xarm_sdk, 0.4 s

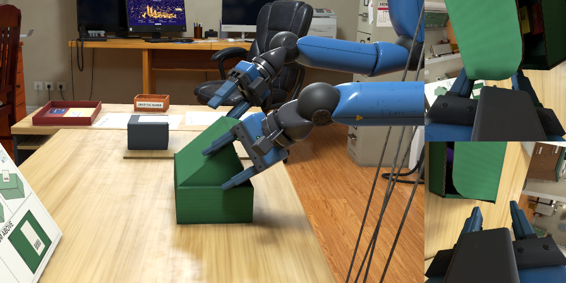R 452 -123 168, 69 35 -63, 51 38 77, 50. L 469 111 113, 71 -35 -61, -49 37 -79, 63. Base. Camera 542 1072 421, -6 -96 -26, -100 5 2
right.set_servo_cartesian([452.0, -123.3, 167.7, 129.2, 4.7, 120.9])
right.set_gripper_position(453)
left.set_servo_cartesian([468.9, 111.2, 113.2, -127.6, 5.5, -120.2])
left.set_gripper_position(567)
base.move(0.0, 0.0, 0.0)

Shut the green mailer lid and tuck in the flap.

right.set_servo_cartesian([416.5, -89.4, 197.8, 135.1, 1.7, 105.4])
right.set_gripper_position(400)
left.set_servo_cartesian([466.6, 111.0, 106.5, -128.2, 5.4, -120.5])
left.set_gripper_position(576)
base.move(-0.1, 0.0, 0.0)
